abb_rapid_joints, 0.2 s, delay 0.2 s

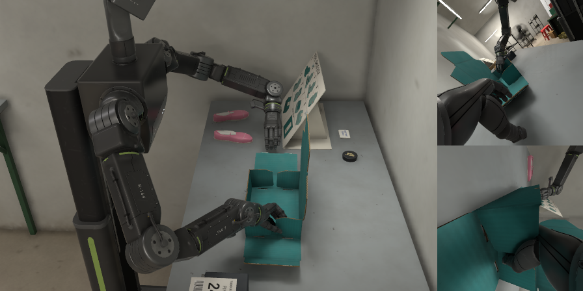R joints 25 46 -63 108 30 -27 -39, 467 -97 27, 67 -1 -75, 1 100 0, 0, tips 12 32 104, 18 43 106, 4 42 103, -10 41 100, -23 39 92. L joints 30 60 -48 72 125 -75 -104, 434 325 56, 0 -30 -96, 1 96 -30, 60, tips 12 -3 104, 18 -75 105, 4 -76 105, -10 -76 102, -22 -74 92. Torso joints 833. Base. Camera 435 -1170 990, -10 84 -53, 99 10 -5
T_ROB_R: MoveAbsJ [25.3,46.4,-63.3,108.1,29.9,-27.0,-39.4], vmax, fine, tool0;
T_ROB_R: g_MoveTo 0.0;
T_ROB_R: Set_thumb [12.0,32.4,103.7];
T_ROB_R: Set_index [18.0,42.7,105.7];
T_ROB_R: Set_middle [4.4,41.7,102.9];
T_ROB_R: Set_ring [-9.9,40.8,100.4];
T_ROB_R: Set_little [-23.3,39.3,91.6];
T_ROB_L: MoveAbsJ [30.5,60.1,-47.8,72.1,125.4,-74.8,-103.8], vmax, fine, tool0;
T_ROB_L: g_MoveTo 60.1;
T_ROB_L: Set_thumb [12.2,-2.7,104.2];
T_ROB_L: Set_index [18.1,-75.3,105.1];
T_ROB_L: Set_middle [3.6,-75.5,105.0];
T_ROB_L: Set_ring [-10.5,-75.8,102.3];
T_ROB_L: Set_little [-22.4,-74.3,91.8];
Set_torso [832.6];
Set_base [0.0,0.0,0.0];

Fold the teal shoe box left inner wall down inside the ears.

T_ROB_R: MoveAbsJ [24.7,46.2,-63.3,107.1,29.1,-25.5,-39.8], vmax, fine, tool0;
T_ROB_R: Set_thumb [18.0,62.4,87.7];
T_ROB_R: Set_index [15.3,22.6,95.7];
T_ROB_R: Set_middle [4.3,36.9,100.3];
T_ROB_R: Set_ring [-9.9,40.8,101.4];
T_ROB_R: Set_little [-22.7,38.3,90.8];
T_ROB_L: MoveAbsJ [31.1,59.8,-47.9,71.9,124.9,-75.0,-103.3], vmax, fine, tool0;
T_ROB_L: g_MoveTo 59.7;
T_ROB_L: Set_thumb [12.2,-2.8,104.2];
T_ROB_L: Set_index [18.1,-75.4,105.1];
T_ROB_L: Set_middle [3.7,-75.7,105.1];
T_ROB_L: Set_ring [-10.4,-75.7,102.2];
T_ROB_L: Set_little [-22.8,-76.9,91.5];
